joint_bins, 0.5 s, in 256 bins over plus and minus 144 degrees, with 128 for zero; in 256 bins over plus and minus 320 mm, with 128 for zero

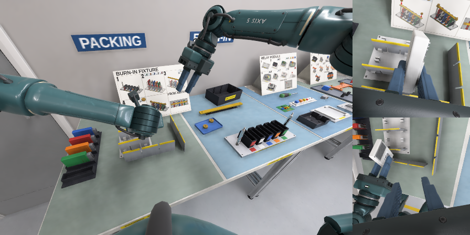R joints 120 25 -112 70 -40 80 10, 528 -78 290, -8 42 -90, 45 -79 -41, 36. L joints 106 21 -110 118 -128 90 -68, 494 81 161, 72 20 -67, 22 -97 -5, 21. Torso joints 405. Base. Camera 115 -8 485, 78 -8 -62, -10 -100 0

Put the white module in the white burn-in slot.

124 124 126 125 132 123 145 84 130 111 122 117 124 130 113 18 128 128 128 128
